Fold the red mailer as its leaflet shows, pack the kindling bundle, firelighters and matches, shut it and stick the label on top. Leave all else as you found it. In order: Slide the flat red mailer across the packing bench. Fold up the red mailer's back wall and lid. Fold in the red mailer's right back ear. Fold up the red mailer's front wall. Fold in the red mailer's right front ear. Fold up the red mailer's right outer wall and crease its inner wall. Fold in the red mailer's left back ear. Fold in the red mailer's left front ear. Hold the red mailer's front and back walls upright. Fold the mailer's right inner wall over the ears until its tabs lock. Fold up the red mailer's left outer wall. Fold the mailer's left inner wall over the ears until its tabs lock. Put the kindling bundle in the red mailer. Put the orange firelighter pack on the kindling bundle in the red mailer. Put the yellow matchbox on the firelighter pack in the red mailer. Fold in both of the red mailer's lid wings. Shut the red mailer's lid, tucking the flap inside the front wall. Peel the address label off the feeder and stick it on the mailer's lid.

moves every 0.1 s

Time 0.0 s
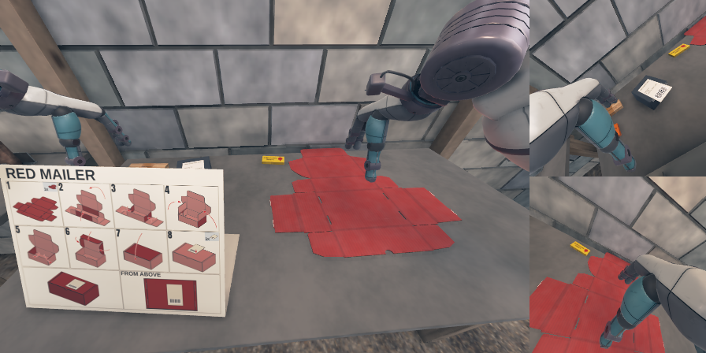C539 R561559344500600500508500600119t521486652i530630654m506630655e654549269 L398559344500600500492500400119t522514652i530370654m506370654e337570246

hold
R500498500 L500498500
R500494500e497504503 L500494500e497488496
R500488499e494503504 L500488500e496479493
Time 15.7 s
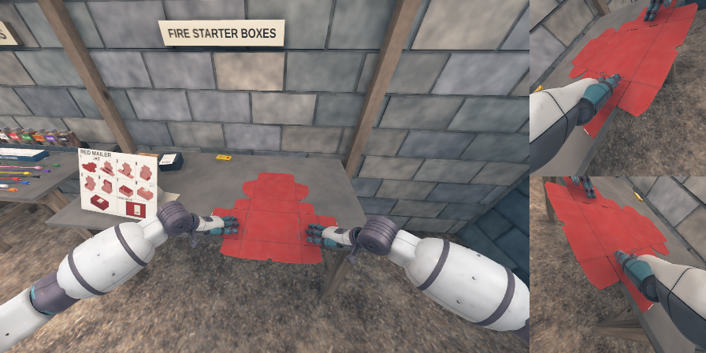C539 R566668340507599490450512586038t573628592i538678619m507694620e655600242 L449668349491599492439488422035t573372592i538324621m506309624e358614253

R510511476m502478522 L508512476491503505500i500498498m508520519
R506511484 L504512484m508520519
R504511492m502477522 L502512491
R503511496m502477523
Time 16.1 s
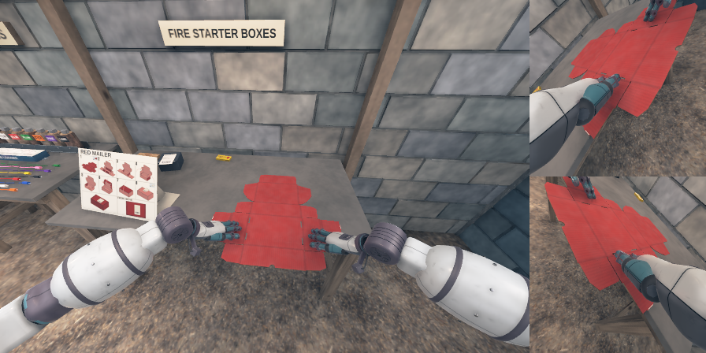C539 R568668334507599490450512586037t573628592i538678619m507693621e658596237 L451668344492599492439488422035t573372592i538323619m506310625e357614250

Rm502476523 Lm508521519
Rm502475524
R502503496m502474524 L500504496
R502490497m502473525 L500492496
R505480502492499497500m501475522 L502482495
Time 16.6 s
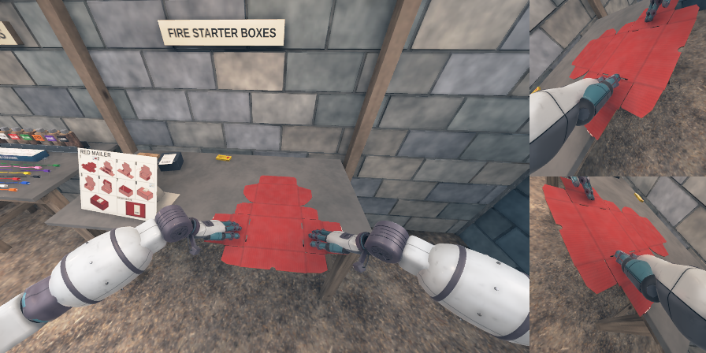C539 R568665333507599489450513585032t573628592i538678620m509684632e659595237 L451665342491599490438487423032t573372592i538323619m513317632e356613250

R509475512494496499500m499480516 L505476492493503504500m503516513
R515480527498492502500m497487509 L514481484496504502500m500510508
R521491543503487506500m498510493e499492514 L525492472499505500500m494489491
R526502552506485509500m498519485e496498515 L532503464500506499500m492482484
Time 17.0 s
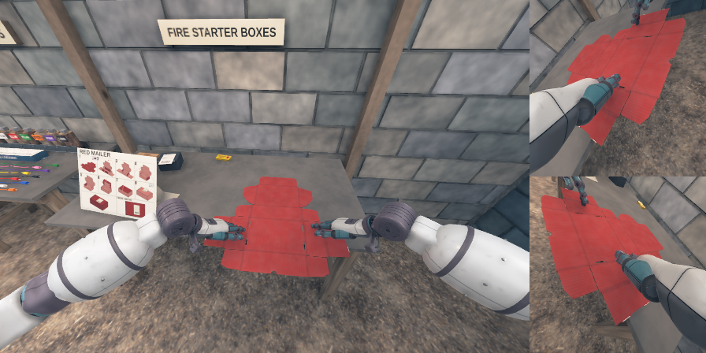C539 R573658343505599489439511579023t573628592i538678620m507666647e659591241 L457658335488599487434483427025t573372592i538323619m514330644e357612253

R528504556508484510500m499520484 L534506463501507499500m493481483
R528507556509484510500m500511489 L534508463501507498500t500500501m497489489
R527510556510484510500m500508491 L532507465501507498500t499500500
R526514555509484509500 L528507469501506498500t501500500
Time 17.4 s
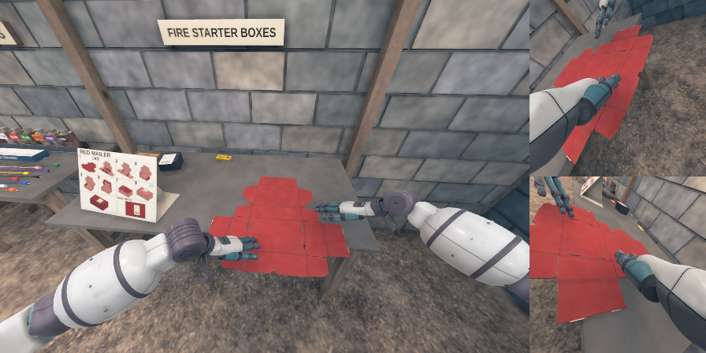C539 R584660368491600501422492562033t572628592i538678620m506686630e653596250 L472661320489599491427486433035t574373592i538323619m507311626e361619250

R526518554509484509500 L522505475501504498500
R525521550508486508500 L514508484
R522522544507488506500 L506514494500501499500
R519522539507489505500 L501517499
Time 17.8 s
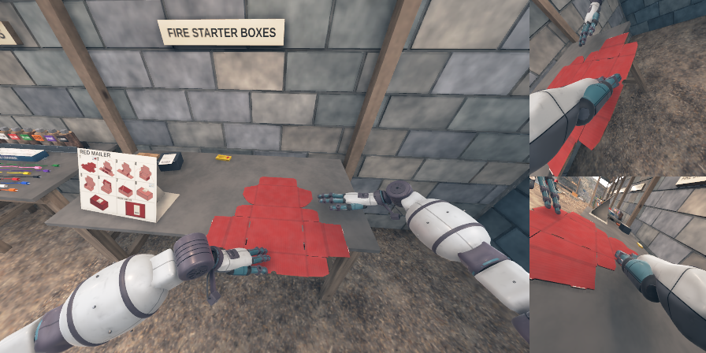C539 R593667390476597509413475542035t572628592i538678620m506689626e638606268 L478664313491599493424488436035t574373592i538323619m507310626e363623247

R517519533506490504500 L499516502t499499500
R514517528505492503500 L499513503
R509511518503495501500 L500513504
R503506507 L500514504m499501501
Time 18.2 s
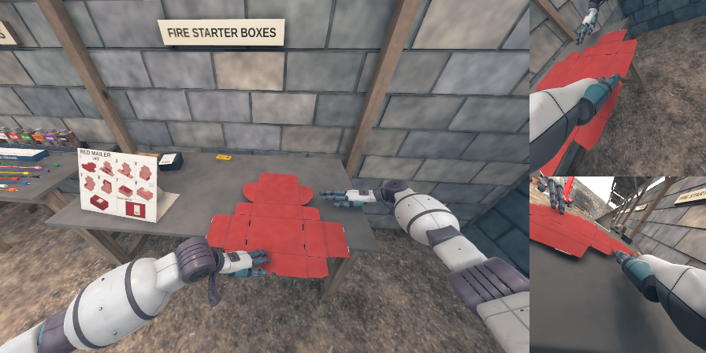C539 R598673402467594513411465529035t572628592i538678620m506689626e622606286 L479670314491599493424489436036t573372592i538323619m508309624e364624245

R492502504 L500514504t501500500m498502502
R478502507e495501504 L501513504499500501500t501500500
R464502513e489502508 L500510503
R455501518e484503512 Lt501500500m498501502
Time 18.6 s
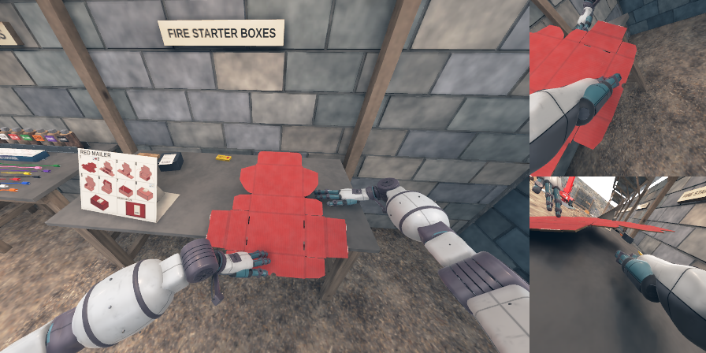C539 R590674405469594512410466529035t572628592i538678620m506689626e619606289 L479675316491599493424489436035t574373592i538323619m506310625e365625245

R450502519 Lt499500500
R449501519 Lm498502502
R452501518 Lt499500500
R455502516 L500500500t498499500
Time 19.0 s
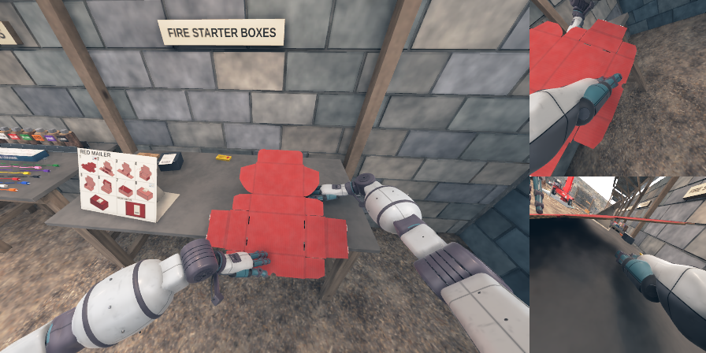C539 R568674413469594512410467529035t572628592i538678620m506689626e608607295 L479675316491599493424489437036t575373592i538323619m506310625e365625245

R464502513 L500492499
R473501510 L500481498
R485500506e493497506 L503474499500499499500
L506473502499498497500t499500500m499500500
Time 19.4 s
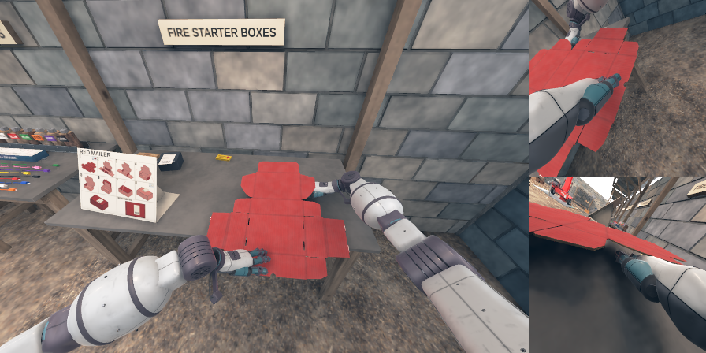C539 R557675417469594512410467529035t572628592i538678620m506689626e602607299 L479669315491599493424488436035t573372592i538323619m505312627e365624246

L514482512499495491500m501499499
L522496521499492486500
R500501500 L526505526498491484500
L527507528499491483500
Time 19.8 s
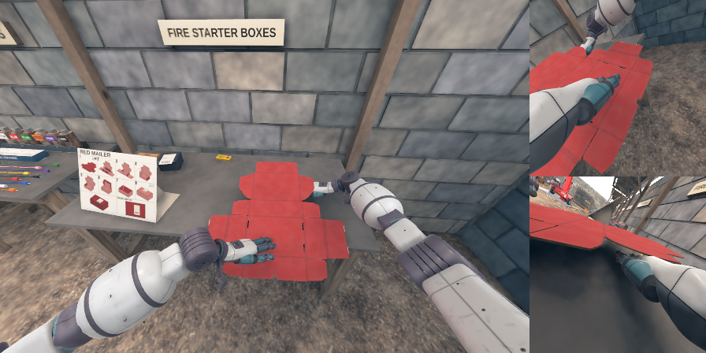C539 R556675417469594512410467529035t572628592i538678620m506689626e602607299 L488664323510599491429500429035t572372592i538323619m506311626e369628247

L526509528500491483500
L526511526500491483500
L521517520500493487500
L513524513500495492500
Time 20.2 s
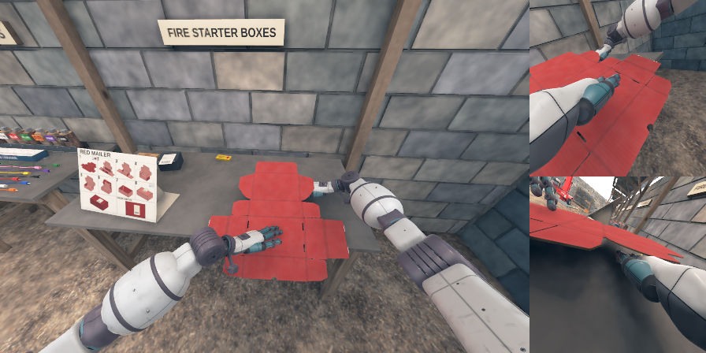C539 R556675417469594512410467529035t572628592i538678620m506689626e602607299 L499668334532594492440514421035t572372592i538323619m506311626e378637245

L506527506500497496500
L501525501
L500523499
L499524498
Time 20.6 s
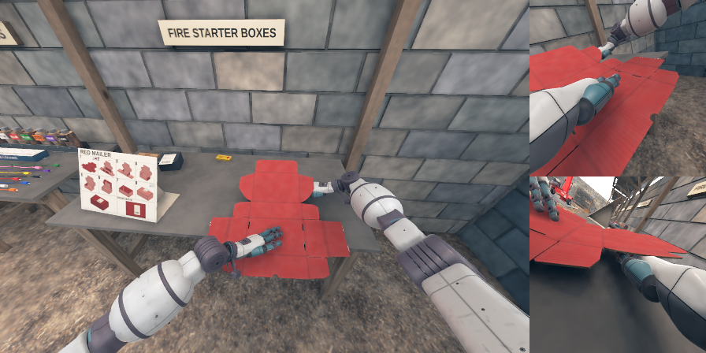C539 R556675417469594512410467529035t572628592i538678620m506689626e602607299 L501677336537593496443519420038t572372592i538323619m510305618e381639241

L500519499m495505506
L500513499m494507509
Lm493509511
Lm492510513
